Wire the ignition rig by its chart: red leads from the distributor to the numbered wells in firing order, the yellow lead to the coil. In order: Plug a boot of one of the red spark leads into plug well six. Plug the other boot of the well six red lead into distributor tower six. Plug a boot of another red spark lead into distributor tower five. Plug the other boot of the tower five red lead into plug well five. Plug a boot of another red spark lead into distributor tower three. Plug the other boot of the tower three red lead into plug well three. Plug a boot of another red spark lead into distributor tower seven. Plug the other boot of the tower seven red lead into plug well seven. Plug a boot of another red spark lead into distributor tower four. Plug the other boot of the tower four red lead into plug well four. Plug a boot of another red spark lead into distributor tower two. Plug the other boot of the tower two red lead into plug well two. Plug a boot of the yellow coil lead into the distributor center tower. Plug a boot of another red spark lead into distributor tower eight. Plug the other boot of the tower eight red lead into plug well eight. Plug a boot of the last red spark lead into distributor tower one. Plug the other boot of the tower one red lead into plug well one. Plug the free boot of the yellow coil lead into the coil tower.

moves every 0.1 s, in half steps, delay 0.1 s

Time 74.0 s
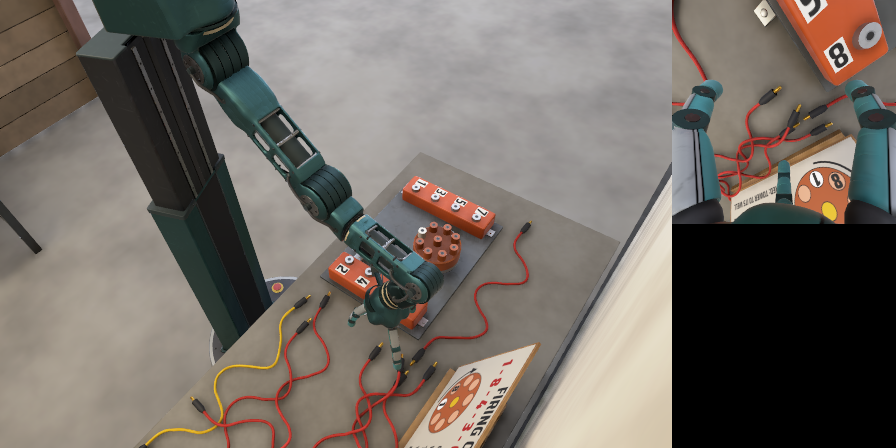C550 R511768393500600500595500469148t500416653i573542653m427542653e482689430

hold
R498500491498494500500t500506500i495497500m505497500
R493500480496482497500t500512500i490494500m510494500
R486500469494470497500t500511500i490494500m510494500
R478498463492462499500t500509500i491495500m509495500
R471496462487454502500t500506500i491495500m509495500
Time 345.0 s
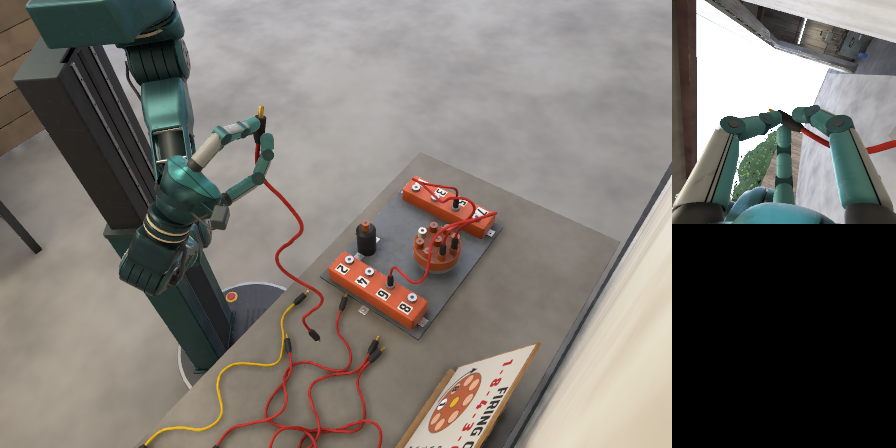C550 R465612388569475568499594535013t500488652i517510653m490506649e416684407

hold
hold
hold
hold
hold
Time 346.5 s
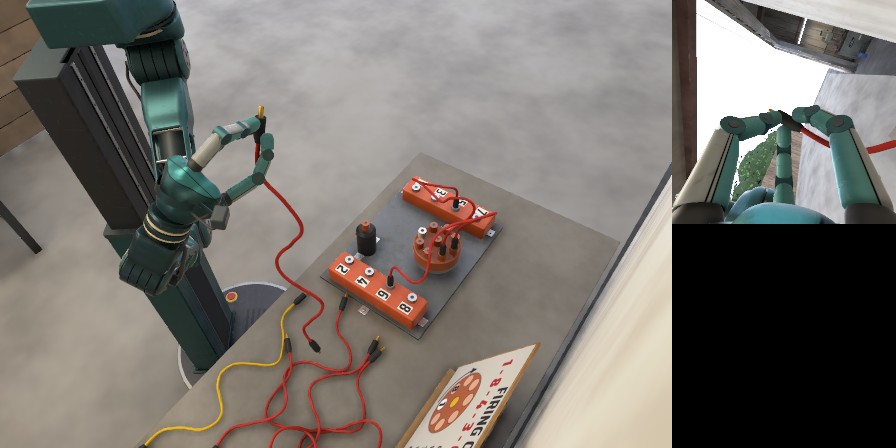C550 R465612388569475568499594535013t500488652i517510653m490506649e416684407

hold
hold
hold
hold
hold
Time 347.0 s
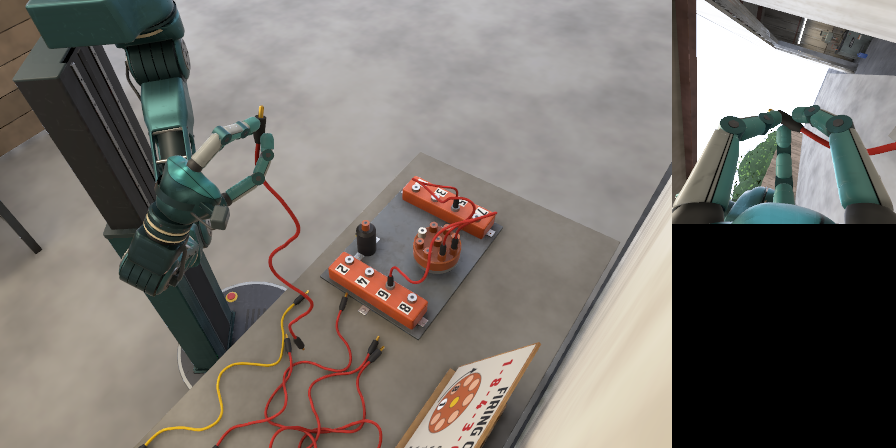C550 R465612388569475568499594535013t500488652i517510653m490506649e416684407

hold
hold
hold
hold
hold
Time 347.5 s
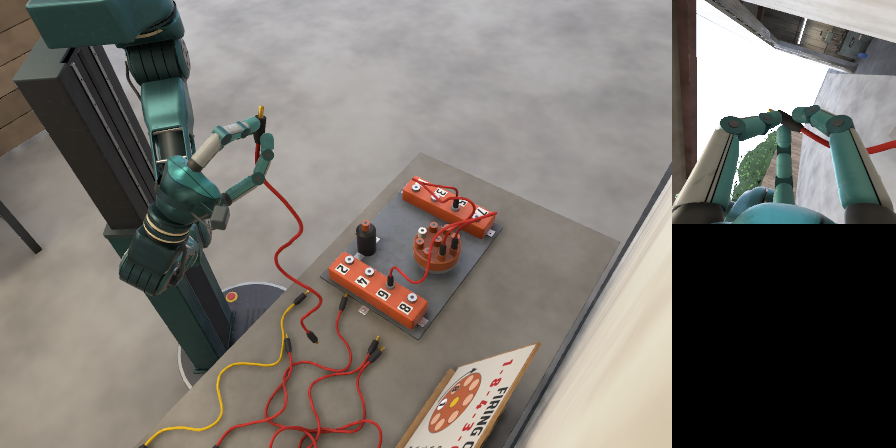C550 R465612388569475568499594535013t500488652i517510653m490506649e416684407

hold
hold
hold
hold
hold
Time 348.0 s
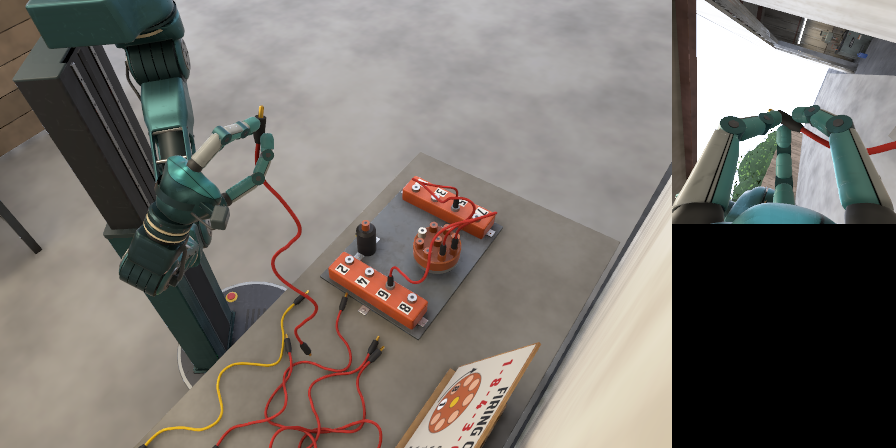C550 R465612388569475568499594535013t500488652i517510653m490506649e416684407

hold
hold
hold
hold
hold
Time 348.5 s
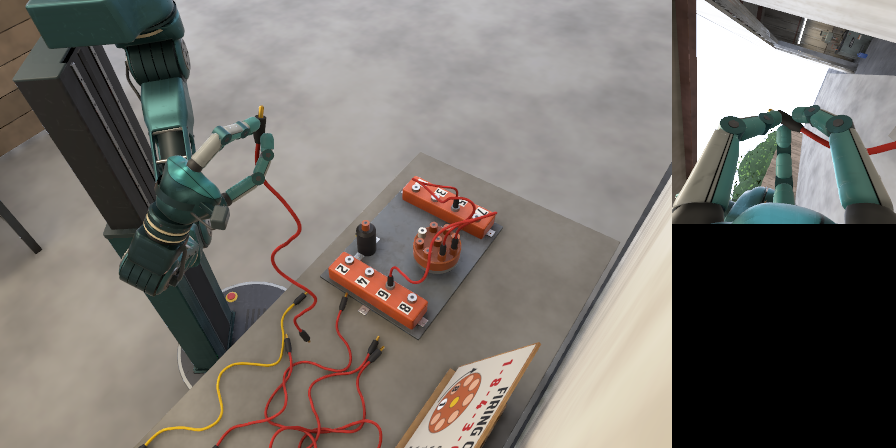C550 R465612388569475568499594535013t500488652i517510653m490506649e416684407

hold
hold
hold
hold
hold
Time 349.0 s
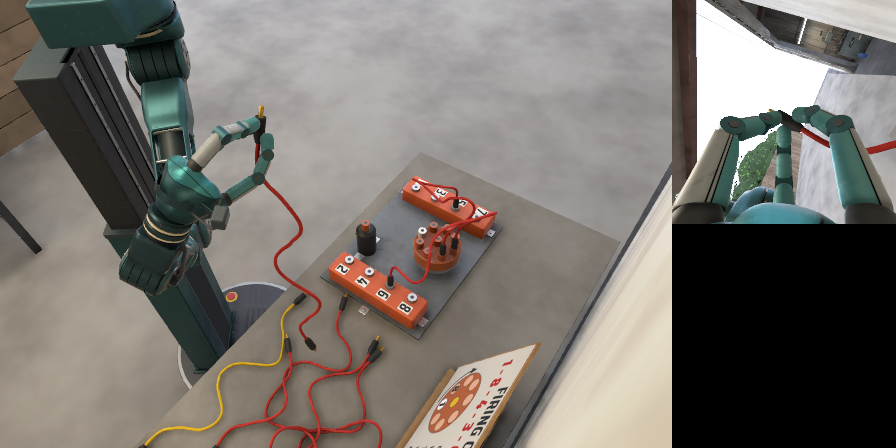C550 R465612388569475568499594535013t500488652i517510653m490506649e416684407

hold
hold
hold
hold
hold
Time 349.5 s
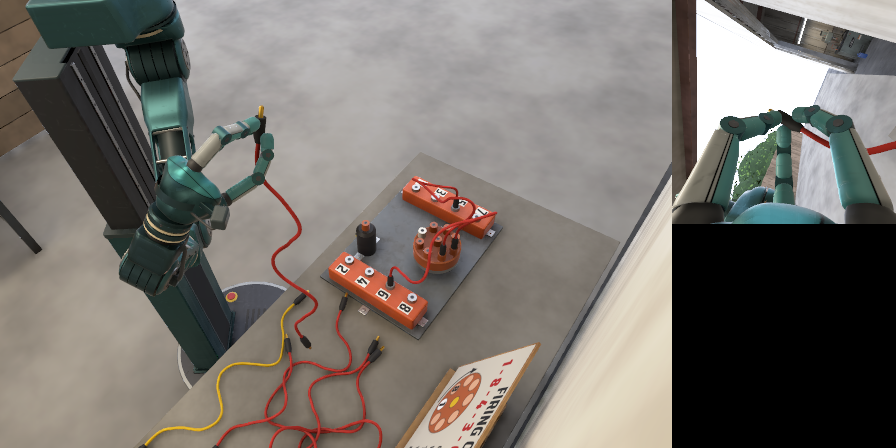C550 R465612388569475568499594535013t500488652i517510653m490506649e416684407

hold
hold
hold
hold
R493510515
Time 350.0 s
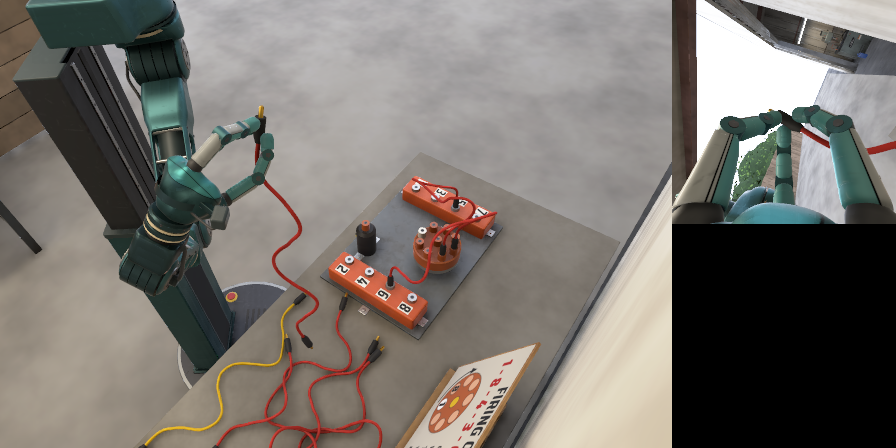C550 R465612388569475568499594535013t500488652i517510653m490506649e416684407

R486522530
R482528539
R482528541
R482528539
R483528537
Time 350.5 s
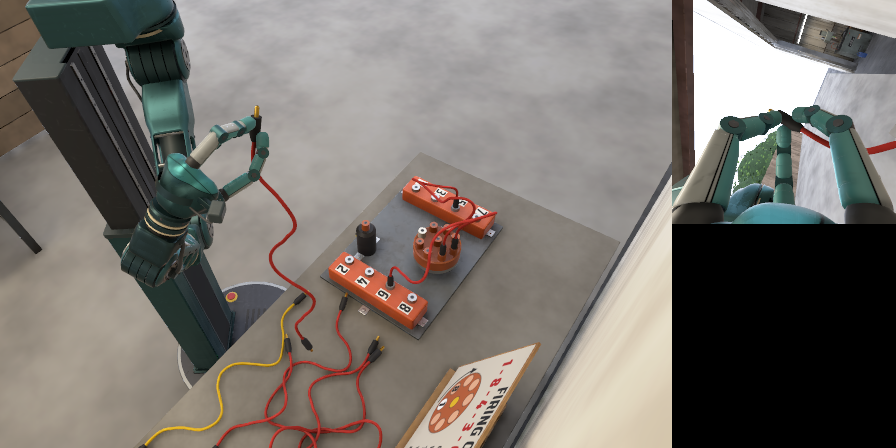C550 R461618396569475567499593535013t500488652i517510653m490506649e414691412

R483528537
R483528537
R483528537
R483528537
R482528539
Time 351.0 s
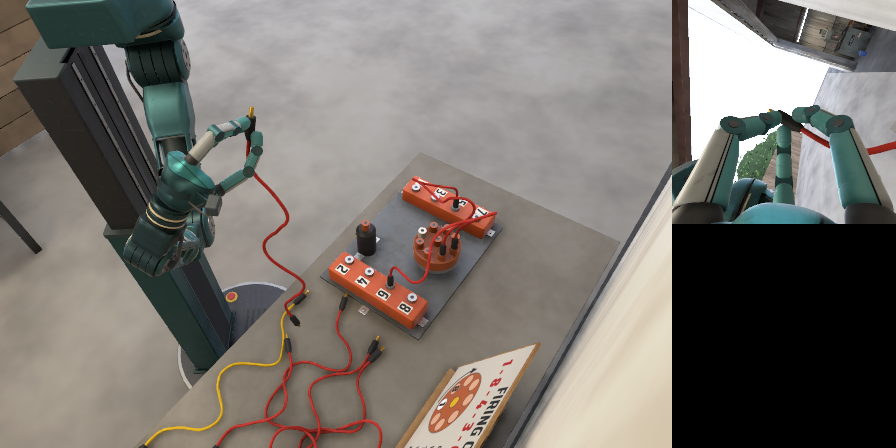C550 R456626406569475567500593536013t500488652i517510653m490506649e411701421

R482528539
R483528537
R484530534
R490538522
R496546509
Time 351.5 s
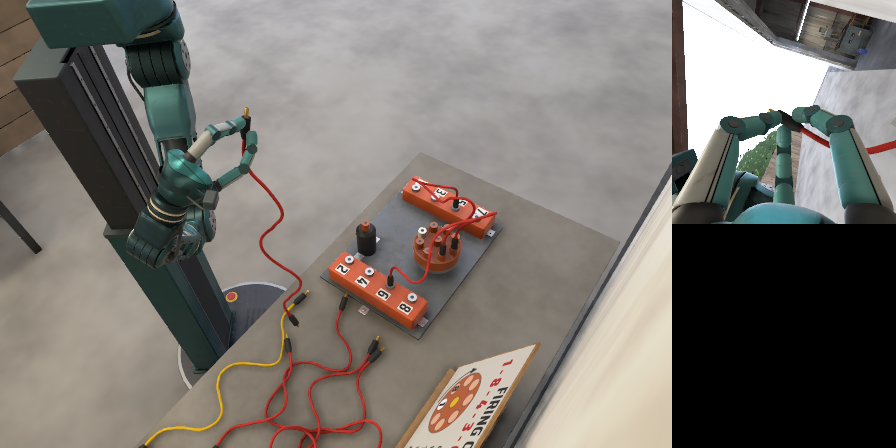C550 R452634415569475567499593535013t500488652i517510653m490506649e408708431

R502554500
R508558501
R519556506493500505500
R530556512486500512500
R544556516478500518500
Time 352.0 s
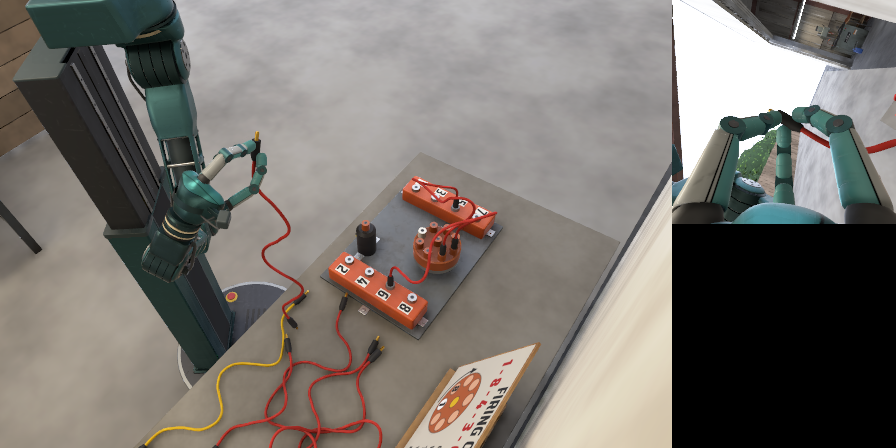C550 R454648417570478568498594533013t500488652i517510653m490506649e407713439

R555556521472500521500
R565552524469500523500
R563548524471500523500
R540528516483500515500
R513510505
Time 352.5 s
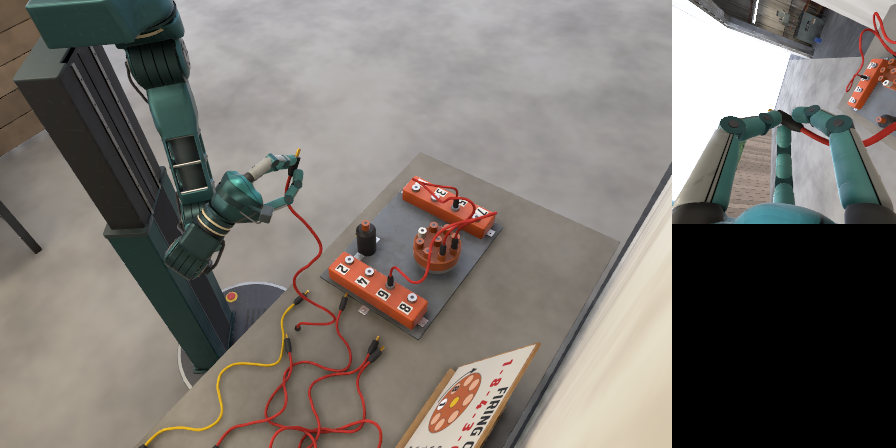C550 R469663422571508570480597510013t500488652i517510653m490506649e412712438

R500500500
hold
hold
hold
hold
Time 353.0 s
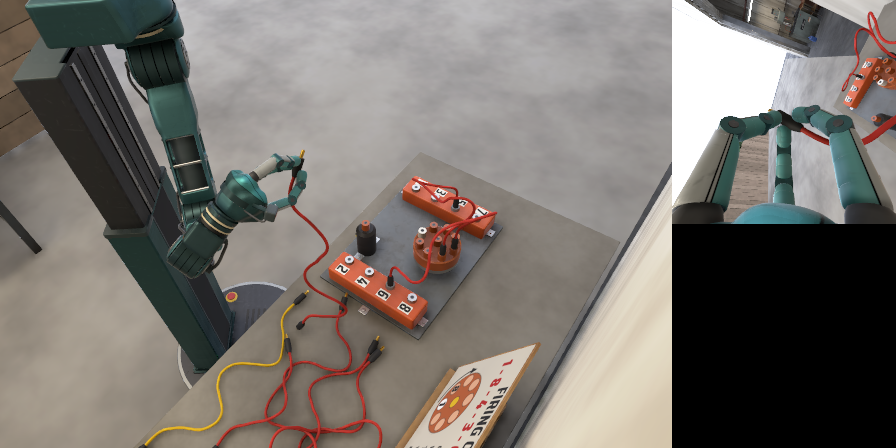C550 R470663423571509570479597509013t500488652i517510653m490506649e413712437

hold
hold
hold
hold
R505508507493504503500
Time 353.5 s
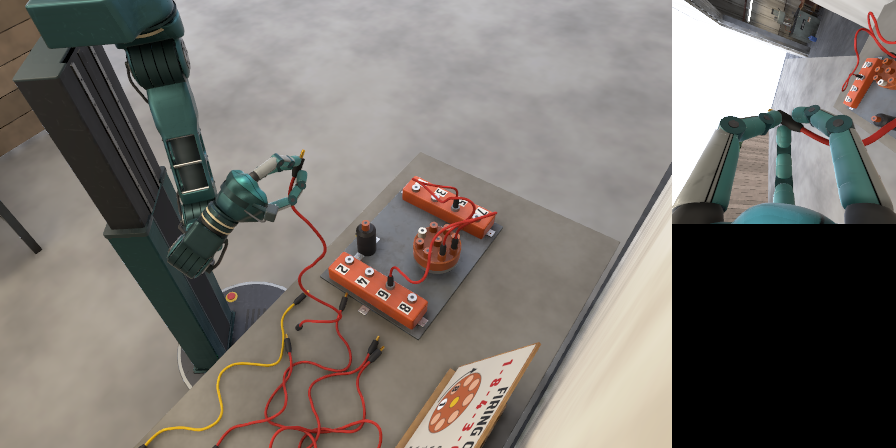C550 R470663423571509570479597509013t500488652i517510653m490506649e413712437

R508518512486508508500
R513528517482512511500
R514532521477514512500
R518536526469514513500
R521540526463514515500
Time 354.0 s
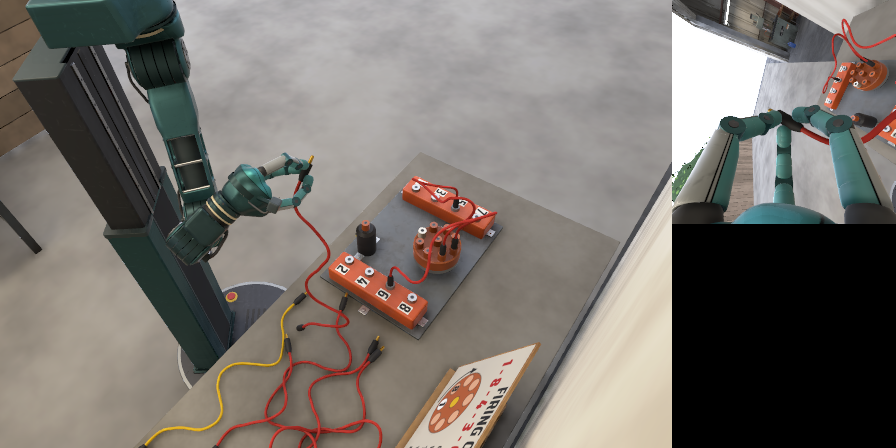C550 R473670426576524561472596497013t500488652i517510653m490506649e412713440

R523542527456512518500
R523544529452510517500
R523542527450506517500
R523540527448502517500
R523538527446496514500
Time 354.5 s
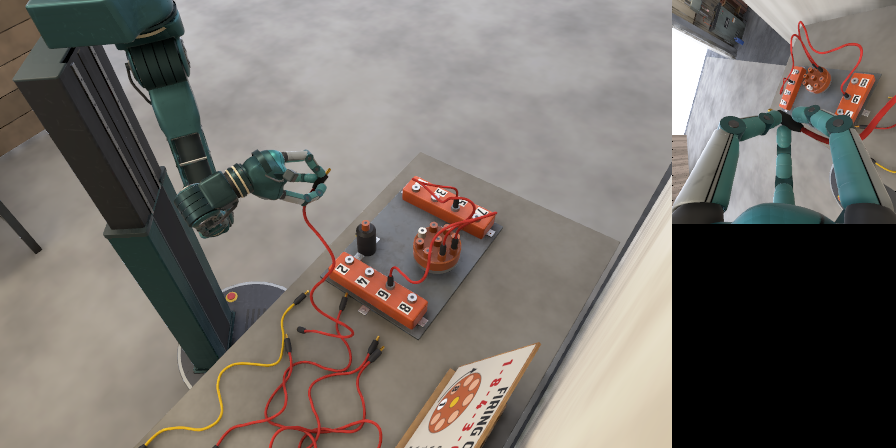C550 R479682433574557537456582462013t500488652i517510653m490506649e414715444

R523538527446494514500
R522536524449490513500
R522536522449486511500
R522536524450482509500
R524540525453478503500
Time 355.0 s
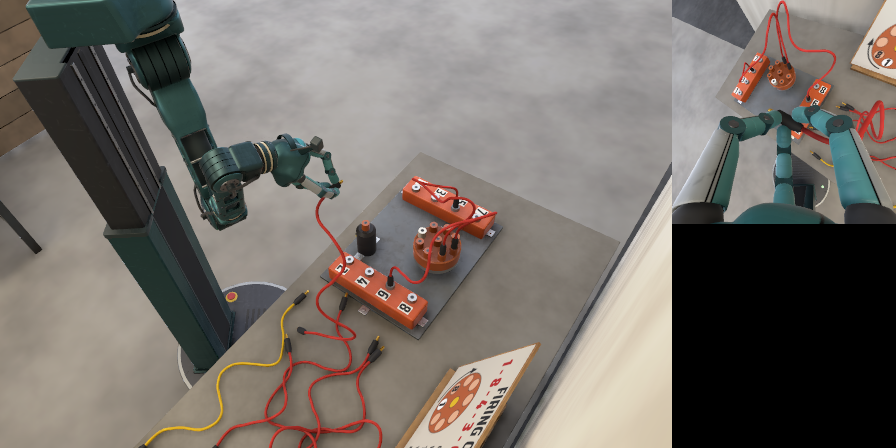C550 R485693438565576510454549426013t500488652i517510653m490506649e421715447

R525544527454476493500
R525548527456474486500
R523546527457474482500
R521544526456474484500
R522540524454474485500
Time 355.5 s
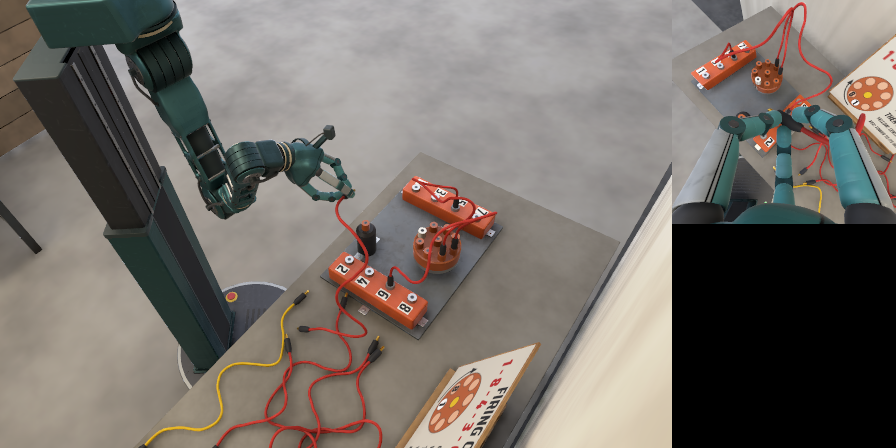C550 R492705445571570494476516404013t500488652i517510653m490506649e420719459

R522538522451476489500
R523536521449478492500
R521534520447480498500
R518532522448482505500
R518530522450486509500
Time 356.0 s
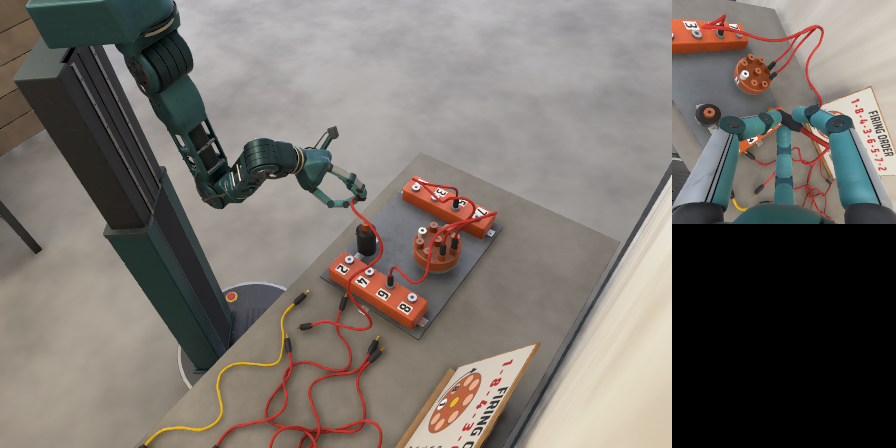C550 R498714450578559479496472404013t500488652i517510653m490506649e413722471

R519528520449492513500
R519528518448494517500
R523532521450488517500
R528540524456480518500
R536548525464474520500
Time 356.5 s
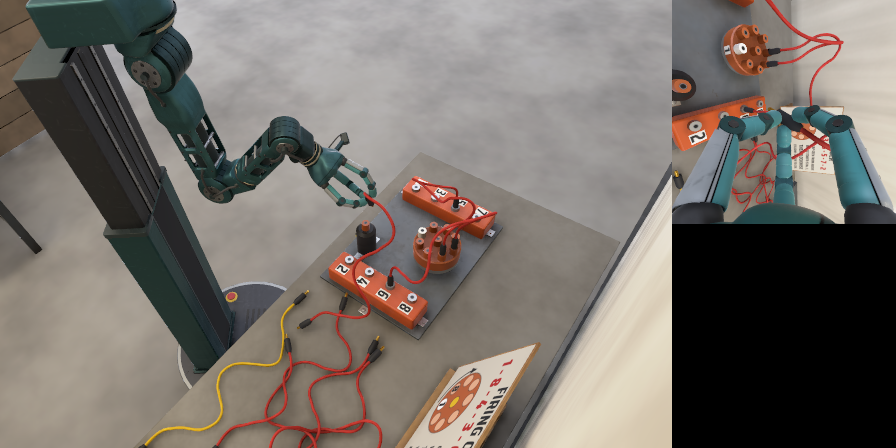C550 R503723455574555461512433427013t500488652i517510653m490506649e413722475

R544556527469472523500
R556564527480478521500
R567568525489486516500
R576566518496494509500
R583560512499498504500
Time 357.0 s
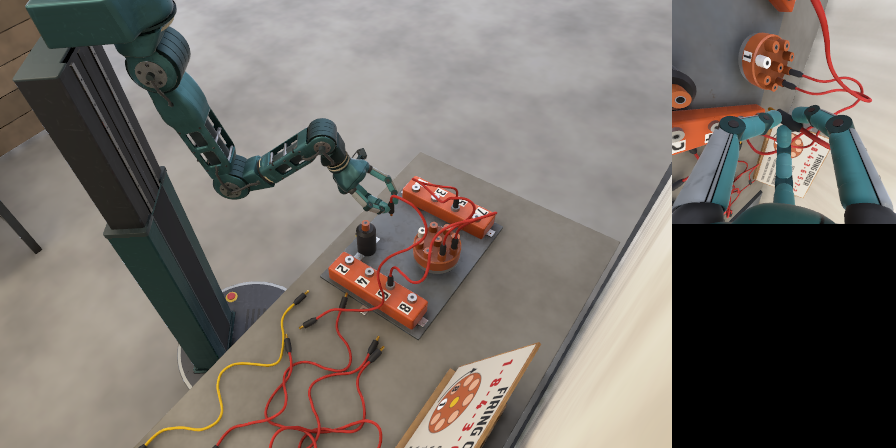C550 R517739462571560463536424446013t500488652i517510653m490506649e422720477

R591548503
R595538493
R594526487
R589516482
R577506480
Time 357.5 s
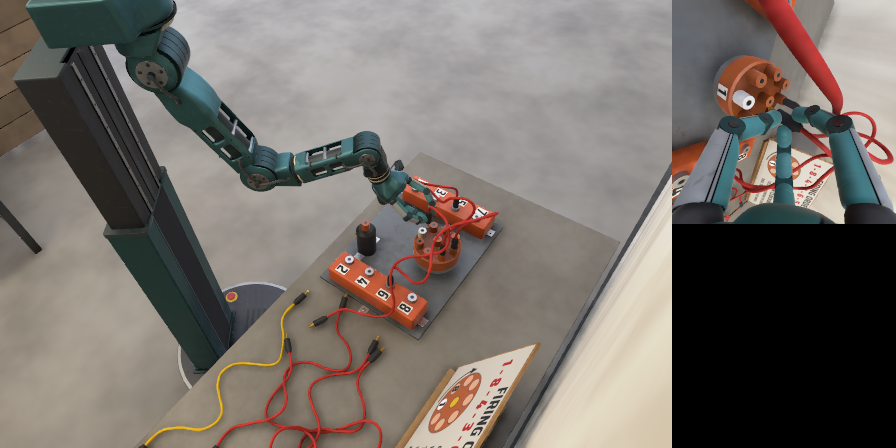C550 R541750461571560463537424446013t500488652i517510653m490506649e440714476

R565502482
R552500485
R539500489
R524500492
R515500497
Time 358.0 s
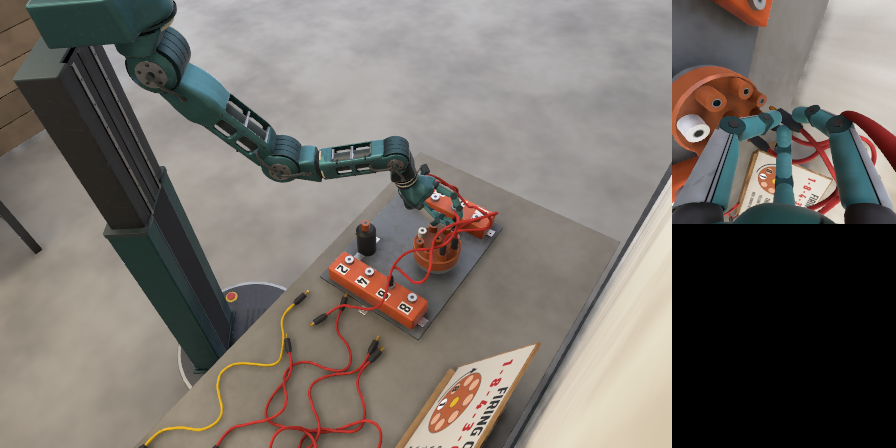C550 R556751458571560463536424446012t500488652i517510653m491505649e455705474

Rt500500501
Rt500501502
hold
hold
hold
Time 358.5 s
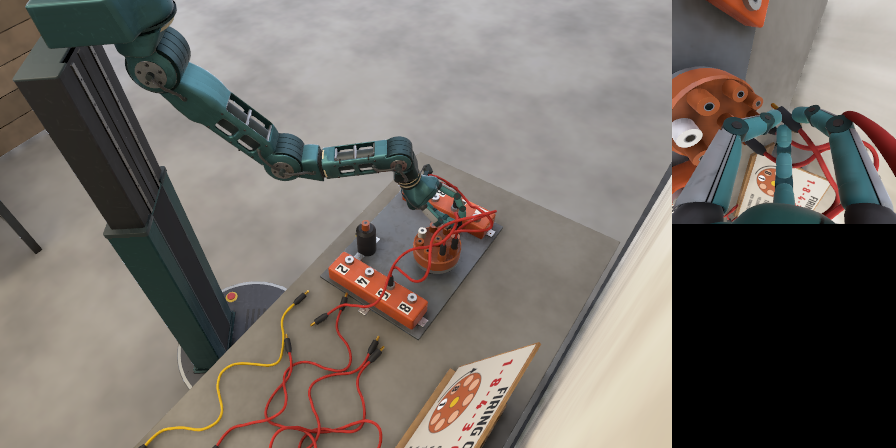C550 R557751457571560463536424446012t500488654i517510653m491505649e457704474

Rt500501498
hold
hold
hold
Rt500500499
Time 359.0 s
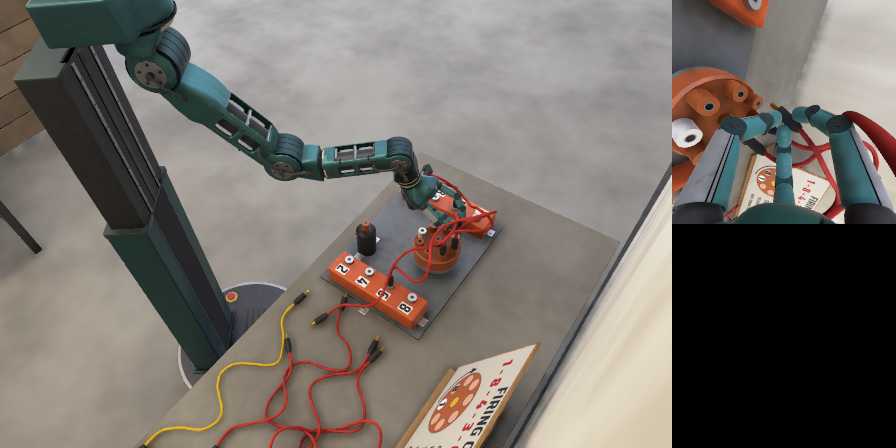C550 R557751457571560463536424446012t500488652i518510653m491505649e457704474

Rt500499500
R498500500t500500501
hold
Rt500501500
hold
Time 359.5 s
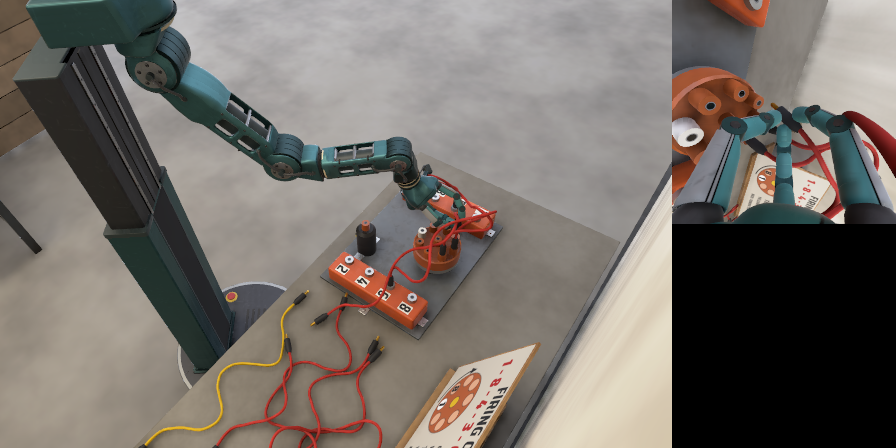C550 R557751457571560463536424446012t500488653i518510653m492505649e456704474

hold
R500498498495496505500
R500498498492490511500
R500496498487486514500
R500496498485484515500
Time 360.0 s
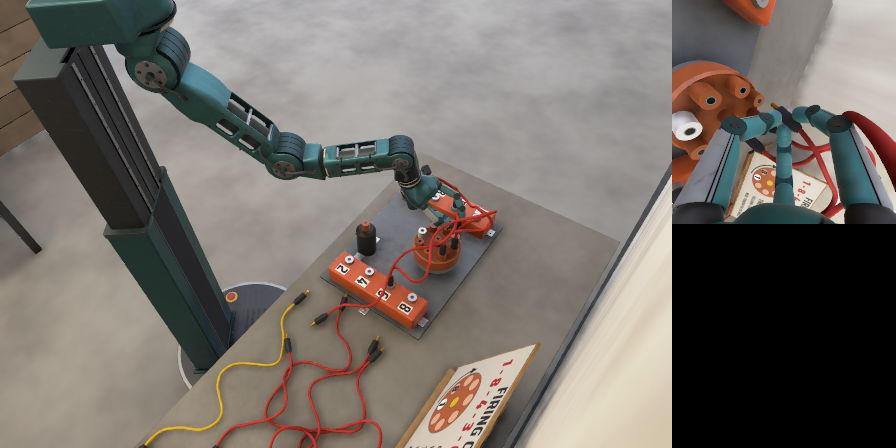C550 R557751457570562464542424451012t500488653i518510653m492505649e458703474

R500496498487484514500
R500498498490488512500
R500498498492492509500
hold
R500498500498498502500
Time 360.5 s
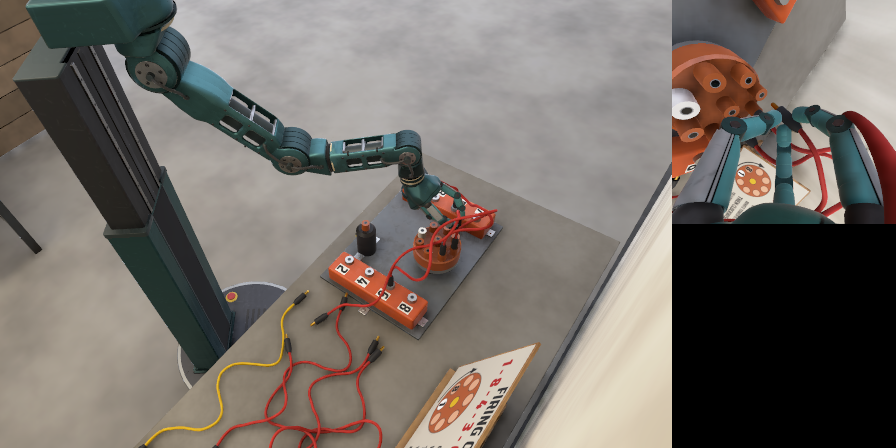C550 R556750457567566466555425463012t500488653i518510653m492505649e461700474

hold
hold
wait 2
R500514500502500502500
R502526502501500504500
R502524500
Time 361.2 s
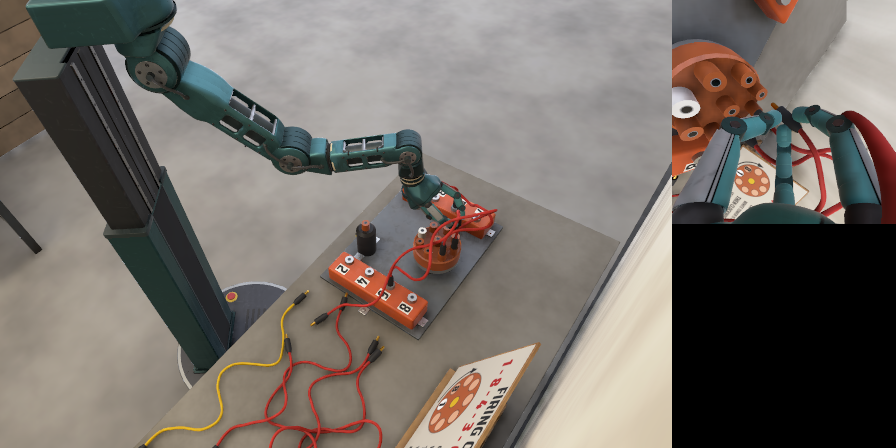C550 R556751457567566466556425464012t500488653i518510653m492505649e462699474

R500514500
R498510500
R498510502
R500510500
R502512500
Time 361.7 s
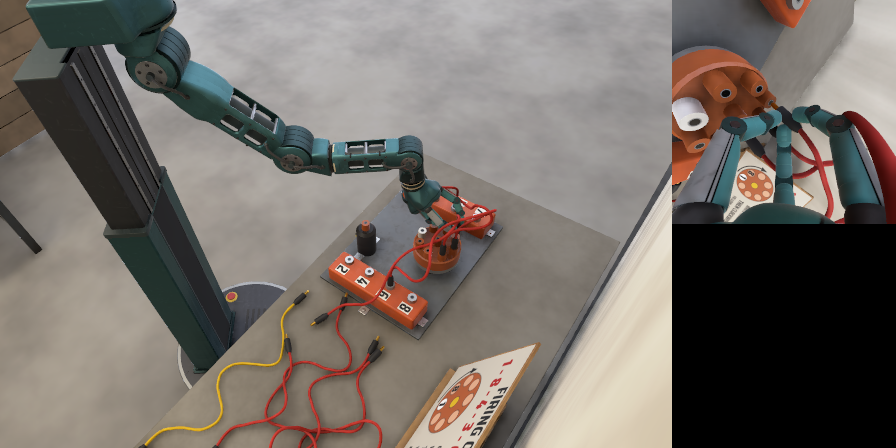C550 R556755457566567466556426463012t500488653i518510653m492505649e463699474

R502512500500500502500
R500510500
R500510500
R500512500502500502500
hold
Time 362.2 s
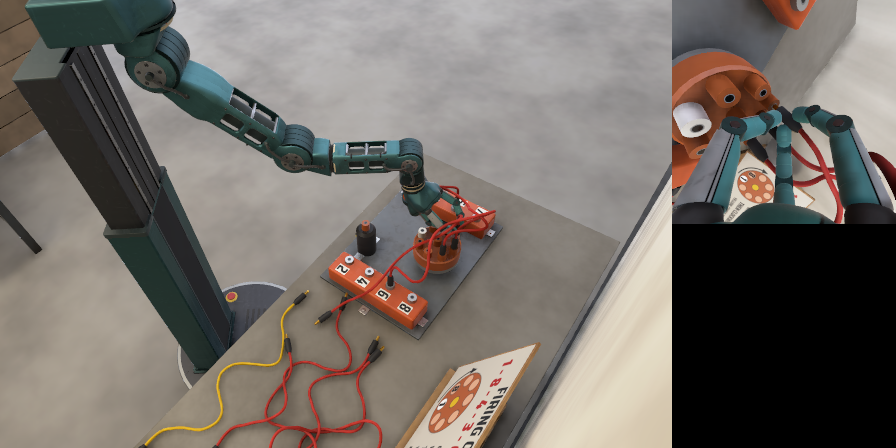C550 R557757457566567466557426463012t500488653i518510653m492505648e463698474

hold
hold
hold
hold
Ri489493495m511494492
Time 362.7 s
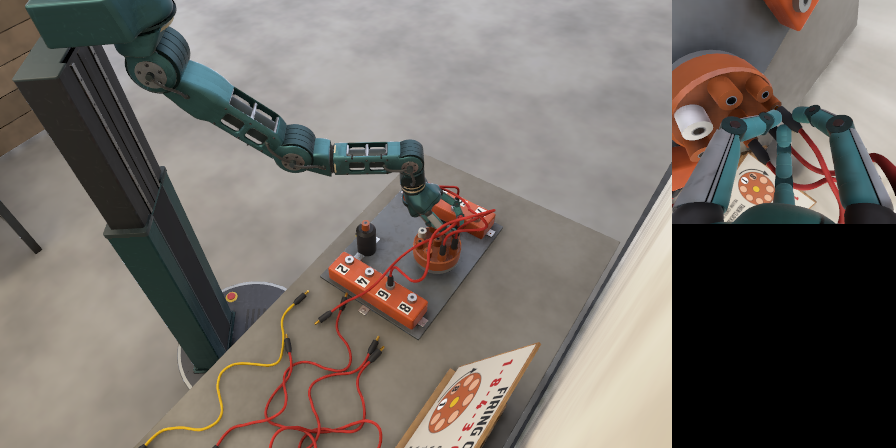C550 R557758457565568467557427463012t500488653i518510653m492505648e464698474

Ri496498499m504498498
R504496501498498502500t500499500i501500500m499500500
R506490503495494503500t500498500m499501500
R508484501493494503500t500497500i501501500m498501500
R508482501493494503500t500497500i502501500m498501500
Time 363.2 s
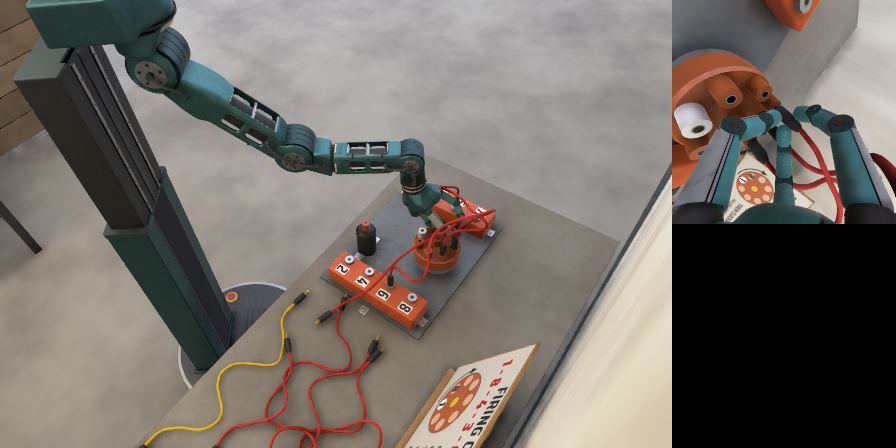C550 R557757457565568467559427465014t500487653i519511654m491505649e464697474

R506486503t500494500i503502500m495503501
Rt500494499i501500499m492505502
Rt500495499i498499499m490506503
Rt500498500m491505503
Rm493504502
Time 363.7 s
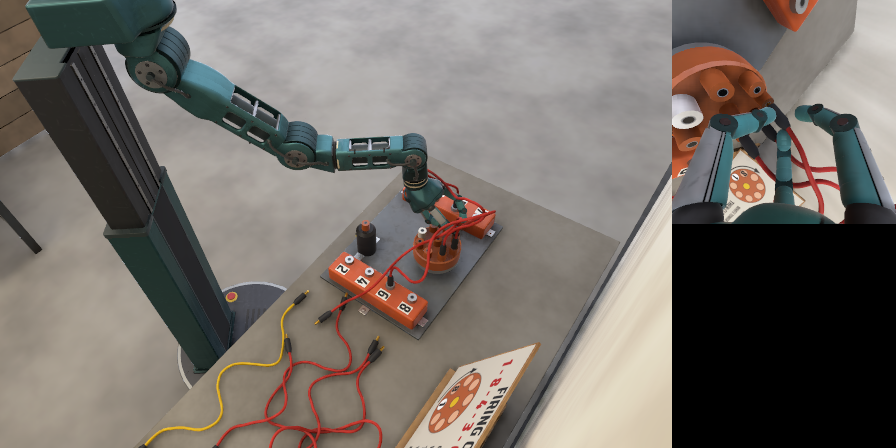C550 R558755457565568467560427469027t500479652i520512653m483510651e465696474

Rm496502502
Rm499501502
Rm500500502
Ri492495500m509495500
Ri481489489m519489490
Ri481489489m519489490
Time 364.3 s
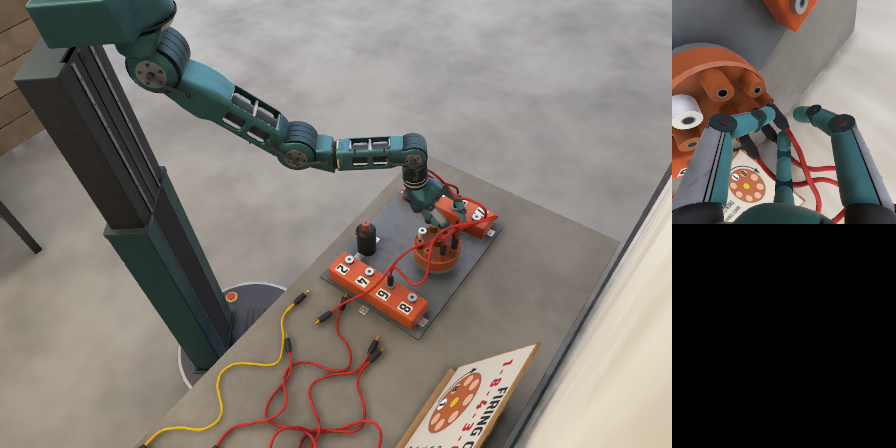C550 R558755457565568467560427469027t500479653i518510653m480512654e465696474

Ri482490488m518489488
Ri482490487m518490488
hold
Rt500501500
hold
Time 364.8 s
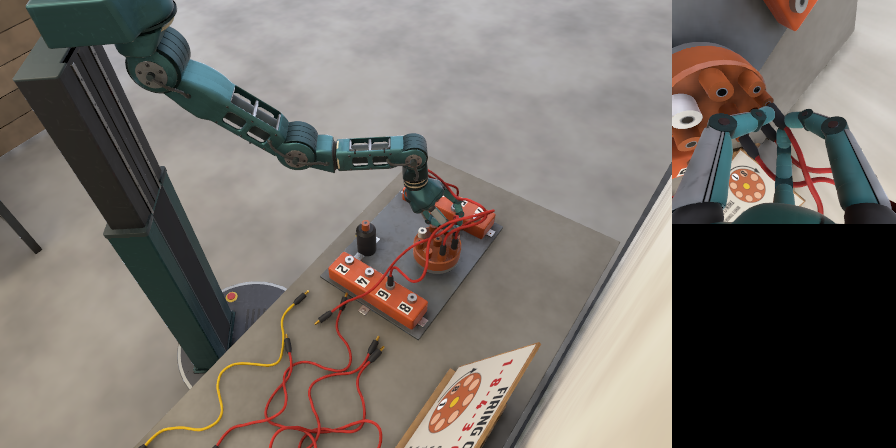C550 R558755457565568467560427469014t500478653i509505649m489507650e465696474

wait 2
R504506499
R508510500
R509516498
R509524498
R509530498
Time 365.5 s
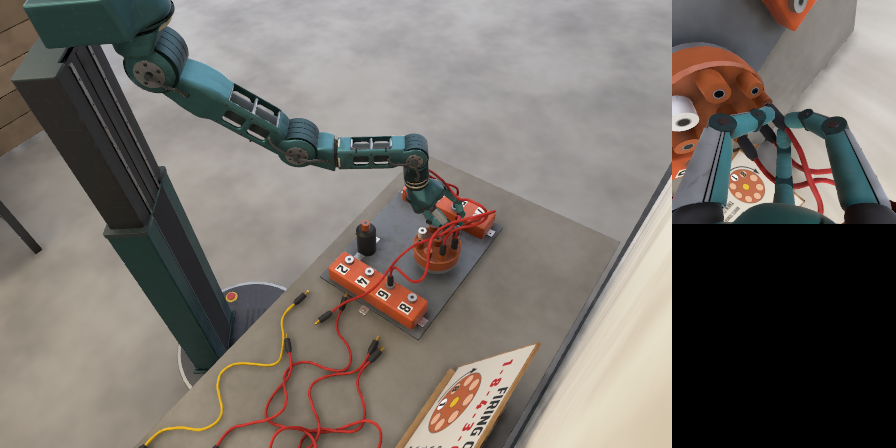C550 R559755457566568467560426469014t500478652i509505649m488507650e467694474

R507534497
hold
hold
R504514499
R502504500
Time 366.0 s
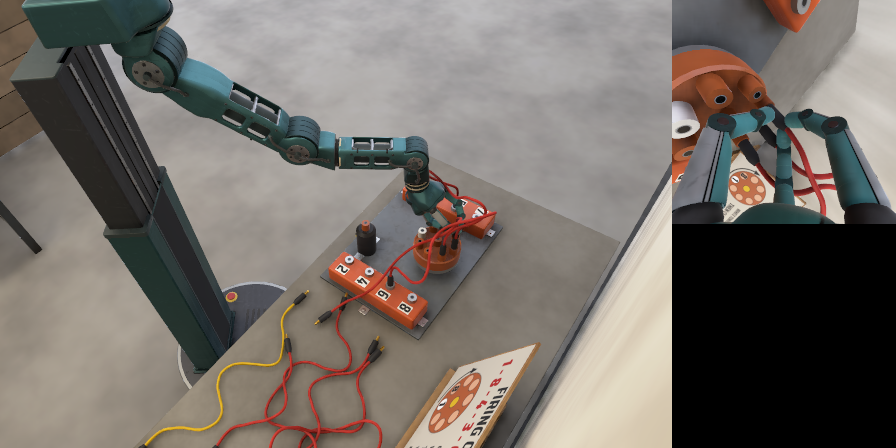C550 R559757457566568467560426469014t500478652i509505649m488507650e468693474

R500500500
R500498500
hold
R500498500
hold
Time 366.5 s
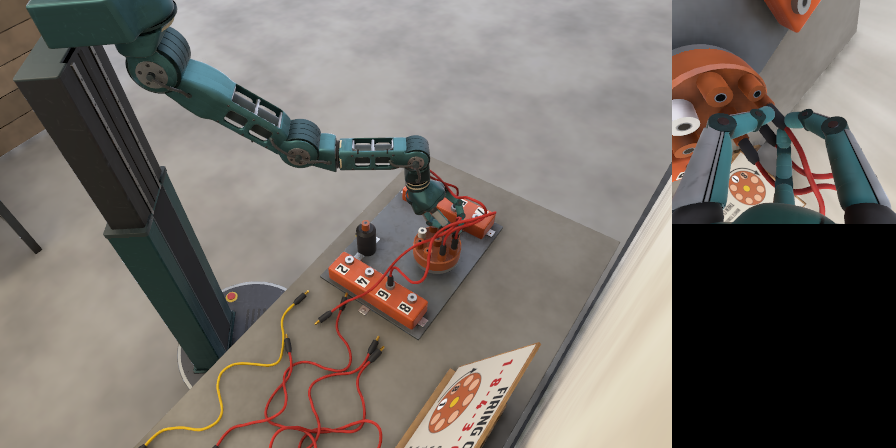C550 R559756457565569467561427469014t500478653i509505649m489507650e467694474

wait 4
R502496500
hold
hold
Rt500499500i514508504m490506503
Ri516509505m488507504
Ri517510505m487508504
